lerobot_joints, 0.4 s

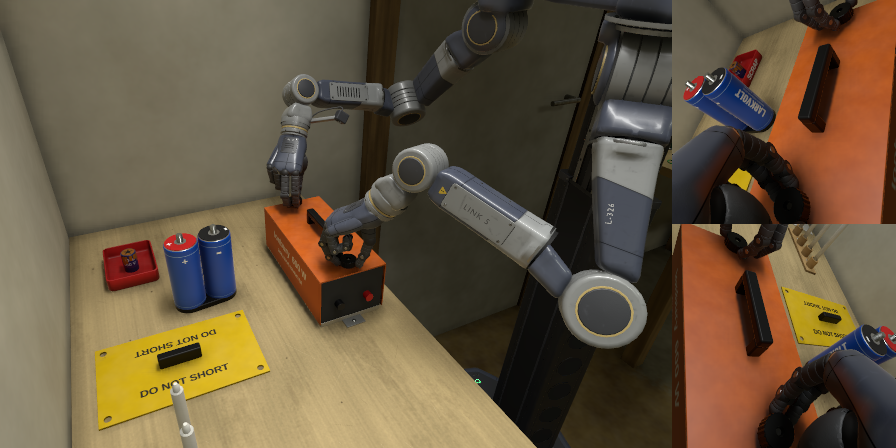R joints 53 47 -70 82 73 -76 -54, 498 -186 128, 0 -1 -100, 35 94 -1, 25, tips 14 26 124, 24 66 126, 6 66 125, -10 41 57, -22 41 52. L joints 55 29 -91 112 21 -73 16, 421 59 127, 0 1 -100, -86 52 1, 24, tips 16 -27 124, 24 -67 125, 6 -66 125, -10 -41 57, -21 -40 52. Torso joints 687. Base. Camera 566 731 611, -15 -84 -51, -99 16 3
{"right_j1.pos": 53.5, "right_j2.pos": 46.7, "right_j3.pos": -69.7, "right_j4.pos": 81.9, "right_j5.pos": 72.9, "right_j6.pos": -76.4, "right_j7.pos": -54.2, "right_grip.pos": 26, "right_thumb_x.pos": 14.1, "right_thumb_y.pos": 25.9, "right_thumb_z.pos": 124.1, "right_index_x.pos": 23.7, "right_index_y.pos": 66.3, "right_index_z.pos": 125.7, "right_middle_x.pos": 5.9, "right_middle_y.pos": 65.9, "right_middle_z.pos": 125.2, "right_ring_x.pos": -9.8, "right_ring_y.pos": 41.4, "right_ring_z.pos": 57.0, "right_little_x.pos": -21.7, "right_little_y.pos": 40.9, "right_little_z.pos": 51.6, "left_j1.pos": 55.1, "left_j2.pos": 29.2, "left_j3.pos": -91.5, "left_j4.pos": 111.8, "left_j5.pos": 20.7, "left_j6.pos": -72.9, "left_j7.pos": 15.9, "left_grip.pos": 25, "left_thumb_x.pos": 15.7, "left_thumb_y.pos": -27.0, "left_thumb_z.pos": 124.2, "left_index_x.pos": 24.1, "left_index_y.pos": -66.6, "left_index_z.pos": 125.4, "left_middle_x.pos": 5.6, "left_middle_y.pos": -65.5, "left_middle_z.pos": 125.3, "left_ring_x.pos": -9.6, "left_ring_y.pos": -40.7, "left_ring_z.pos": 57.3, "left_little_x.pos": -21.4, "left_little_y.pos": -40.3, "left_little_z.pos": 52.4, "t1.pos": 687.2, "forward.pos": 0.0, "left.pos": 0.0, "turn_left.pos": 0.0}

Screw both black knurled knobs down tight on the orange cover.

{"right_j1.pos": 60.0, "right_j2.pos": 30.4, "right_j3.pos": -73.2, "right_j4.pos": 101.3, "right_j5.pos": 29.0, "right_j6.pos": -71.4, "right_j7.pos": 2.4, "right_grip.pos": 10, "right_thumb_x.pos": 19.0, "right_thumb_y.pos": 51.6, "right_thumb_z.pos": 116.1, "right_index_x.pos": 21.7, "right_index_y.pos": 52.2, "right_index_z.pos": 120.6, "right_middle_x.pos": 5.9, "right_middle_y.pos": 53.9, "right_middle_z.pos": 120.2, "right_ring_x.pos": -10.8, "right_ring_y.pos": 42.9, "right_ring_z.pos": 55.6, "right_little_x.pos": -21.4, "right_little_y.pos": 40.9, "right_little_z.pos": 51.3, "left_j1.pos": 48.6, "left_j2.pos": 48.9, "left_j3.pos": -87.2, "left_j4.pos": 96.4, "left_j5.pos": 71.8, "left_j6.pos": -67.1, "left_j7.pos": -40.2, "left_grip.pos": 9, "left_thumb_x.pos": 16.3, "left_thumb_y.pos": -49.9, "left_thumb_z.pos": 116.9, "left_index_x.pos": 22.2, "left_index_y.pos": -53.8, "left_index_z.pos": 121.4, "left_middle_x.pos": 6.0, "left_middle_y.pos": -55.2, "left_middle_z.pos": 121.2, "left_ring_x.pos": -10.6, "left_ring_y.pos": -42.7, "left_ring_z.pos": 56.3, "left_little_x.pos": -21.4, "left_little_y.pos": -41.3, "left_little_z.pos": 51.4, "t1.pos": 686.9, "forward.pos": -0.2, "left.pos": -0.1, "turn_left.pos": 0.0}
